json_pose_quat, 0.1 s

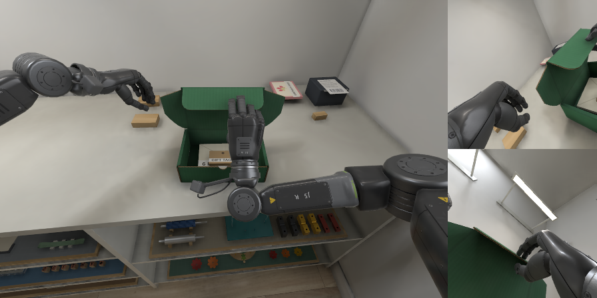R 567 -27 1004, 100 1 0, 0 0 100, 15, tips 15 32 124, 23 62 126, 6 62 126, -10 40 65, -21 39 58. L 638 214 974, 25 -30 -92, -81 45 -37, 9, tips 15 -35 124, 21 -59 126, 4 -59 125, -12 -60 122, -28 -62 109. Base. Head 0 36. Camera 158 1 1274, 71 0 -71, 0 -100 0
{"right": {"position": [0.567, -0.027, 1.004], "rotation": [0.495, 0.498, 0.504, 0.503], "gripper": 0.015, "thumb": [0.015, 0.032, 0.124], "index": [0.023, 0.062, 0.126], "middle": [0.006, 0.062, 0.126], "ring": [-0.010, 0.040, 0.065], "little": [-0.021, 0.039, 0.058]}, "left": {"position": [0.638, 0.214, 0.974], "rotation": [0.036, -0.485, 0.851, -0.196], "gripper": 0.009, "thumb": [0.015, -0.035, 0.124], "index": [0.021, -0.059, 0.126], "middle": [0.004, -0.059, 0.125], "ring": [-0.012, -0.060, 0.122], "little": [-0.028, -0.062, 0.109]}, "base": [0.000, 0.000, 0.000], "head": [-0.001, 0.630]}

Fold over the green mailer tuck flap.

{"right": {"position": [0.560, -0.028, 1.017], "rotation": [0.476, 0.520, 0.522, 0.479], "gripper": 0.011, "index": [0.023, 0.058, 0.124], "middle": [0.006, 0.057, 0.124], "ring": [-0.009, 0.040, 0.065], "little": [-0.021, 0.039, 0.060]}, "left": {"little": [-0.027, -0.061, 0.109]}, "head": [0.001, 0.629]}
